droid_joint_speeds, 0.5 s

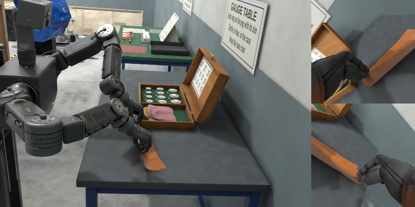R joints 104 62 -106 126 -126 63 -111, 507 -202 81, 9 1 -100, 99 10 9, 0, tips 12 32 105, 21 41 105, 6 42 105, -9 36 47, -18 35 43. L joints 121 18 -122 120 63 -70 116, 483 25 81, 9 1 -100, -99 -10 -9, 0, tips 13 -33 105, 20 -41 105, 6 -41 105, -9 -36 47, -18 -35 43. Torso joints 649. Base. Camera 466 -1231 703, 7 92 -39, 100 -5 7

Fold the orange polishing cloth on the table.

[-0.23, 0.13, -0.13, 0.23, -0.54, -0.04, 0.29, 1.00, 0.000, 0.000, 0.000, 0.000, 0.000, 0.000, 0.000, 0.000, 0.000, 0.000, 0.000, 0.000, 0.000, 0.000, 0.000, -0.15, -0.18, -0.16, 0.18, -0.34, -0.14, 0.47, 1.00, 0.000, 0.000, 0.000, 0.000, 0.000, 0.000, 0.000, 0.000, 0.000, 0.000, 0.000, 0.000, 0.000, 0.000, 0.000, 0.011, 0.000, 0.000, 0.000]
